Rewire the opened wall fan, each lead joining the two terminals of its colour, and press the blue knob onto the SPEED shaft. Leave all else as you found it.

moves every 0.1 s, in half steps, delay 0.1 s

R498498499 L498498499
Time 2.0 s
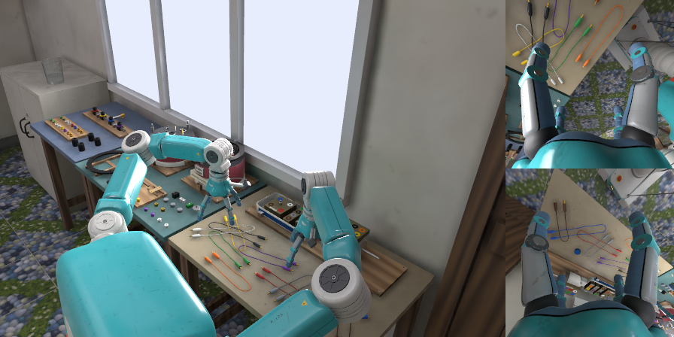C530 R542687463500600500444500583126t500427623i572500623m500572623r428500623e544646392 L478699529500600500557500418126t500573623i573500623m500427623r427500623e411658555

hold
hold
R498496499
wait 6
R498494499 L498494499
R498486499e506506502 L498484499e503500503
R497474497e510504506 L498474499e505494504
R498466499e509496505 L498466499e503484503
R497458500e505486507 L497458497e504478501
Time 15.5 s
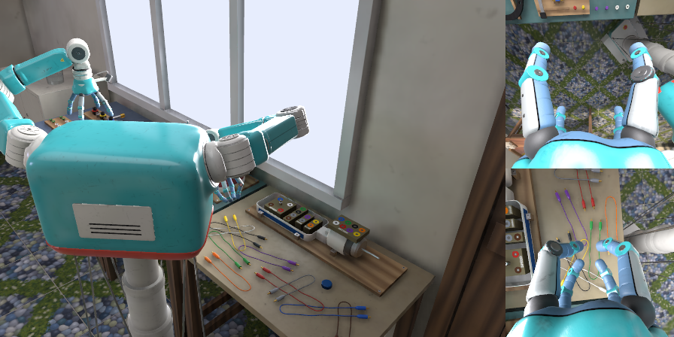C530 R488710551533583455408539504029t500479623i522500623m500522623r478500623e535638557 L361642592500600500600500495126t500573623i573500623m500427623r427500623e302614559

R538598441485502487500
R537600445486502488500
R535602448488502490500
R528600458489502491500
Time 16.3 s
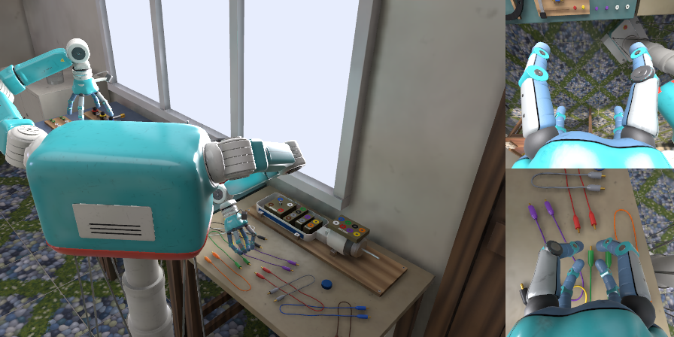C530 R499747534542570442413550499029t500479623i522500623m500522623r478500623e531664551 L361642592500600500600500495126t500573623i573500623m500427623r427500623e302614559

R500504500
hold
hold
hold
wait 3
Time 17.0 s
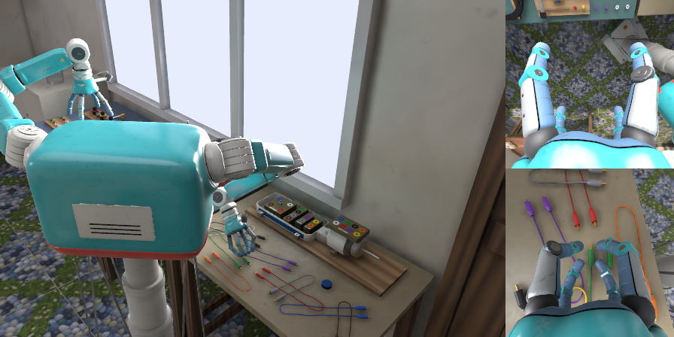C530 R499748534542571443413550499029t500479623i522500623m500522623r478500623e531664551 L361642592500600500600500495126t500573623i573500623m500427623r427500623e302614559

R500498500
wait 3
R500506497
R500516494e492508501
R500528494500502500500e489514501
R498532496
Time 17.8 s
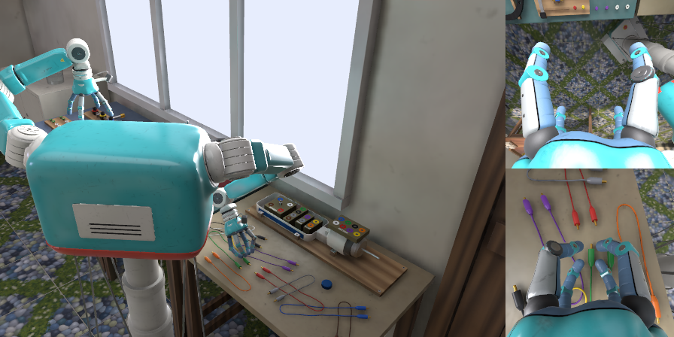C530 R499751534542571443413550499029t500479623i522500623m500522623r478500623e530666551 L361642592500600500600500495126t500573623i573500623m500427623r427500623e302614559

R501526496
R500516497
R500510497t500504501i496500500m500497501r503500501
Rt500504500i495500500m500498501r502500501
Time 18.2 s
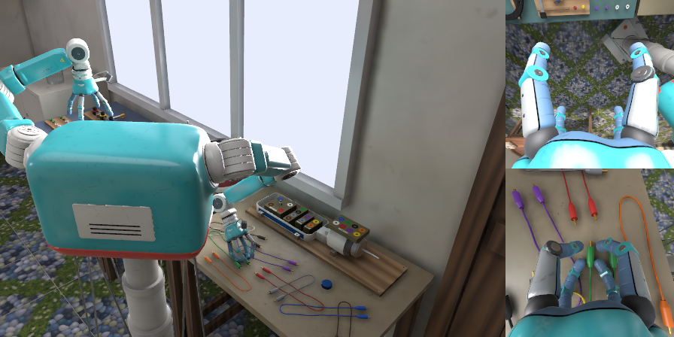C530 R499755534541570442414550499025t500479623i522500623m500518622r482500622e528668550 L361642592501600500600499495126t500573623i573500623m500427623r427500623e302614559

Rt500505500i495500500m500498502r501500502
Rt500506500i494500500m500504502r496500502
Ri494500500m500505501r495500501
Rt500505500i494500500
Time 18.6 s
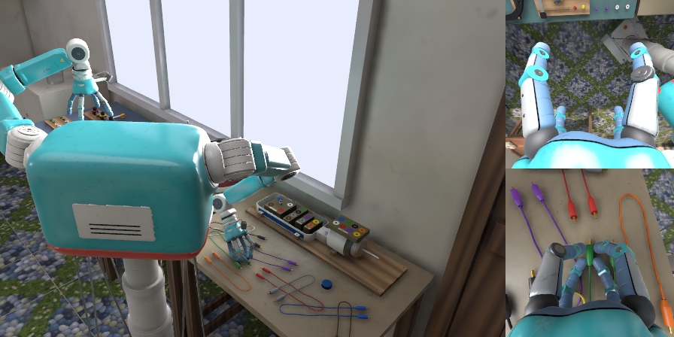C530 R499755534541571443413550500016t500485623i516500624m500515622r485500622e528668550 L361642592501600500600500495126t500573623i573500623m500427623r427500623e302614559

Rt500505500i494500500
Rt500505500i494500500
Rt500505500i494500500
Rt500506500i494500499
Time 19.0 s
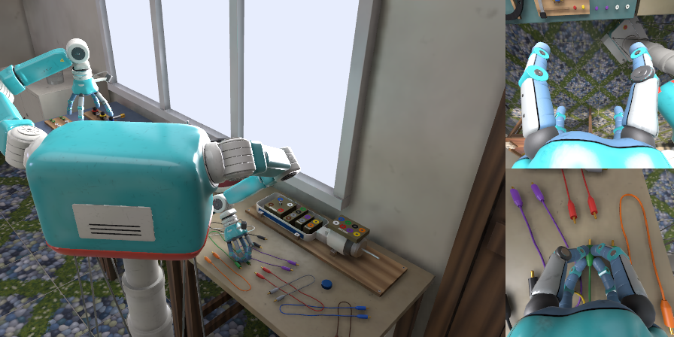C530 R499755534541571443413550499011t500491624i509500624m500515621r485500621e528668550 L361642592500600500600500495126t500573623i573500623m500427623r427500623e302614559

Rt500506500i492500501
Rt500506499i492500501
Rt500509495i486500494m500495498r505500498
Rt500510494i487500490m500493498r506500498
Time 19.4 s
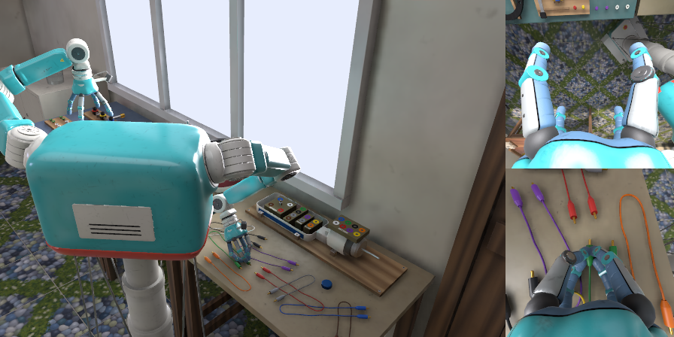C530 R499755534541571442413550499009t500493625i507500627m500516621r484500621e528668550 L361642592501600500600500495126t500573623i573500623m500427623r427500623e302614559

Ri487500490
hold
Ri487500492
hold
hold
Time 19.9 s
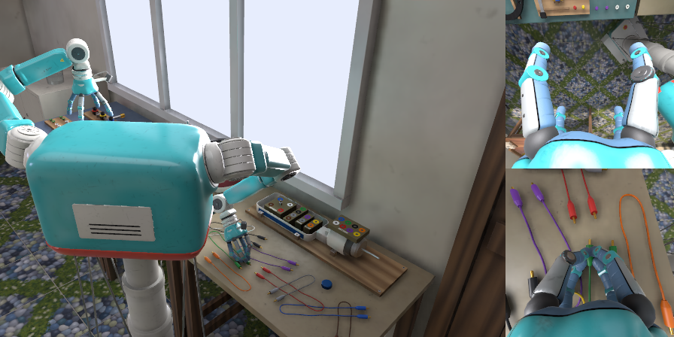C530 R499755534541571442414550499006t500495624i507500625m500514621r486500621e528668550 L361642592500600500600500495126t500573623i573500623m500427623r427500623e302614559

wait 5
Rt500507496i489500494m500495499r504500499
Rt500500498i497500496m500498500r502500500
Rt500493499i506500498m500500501r499500502
Rt500490499i508500498m500502501
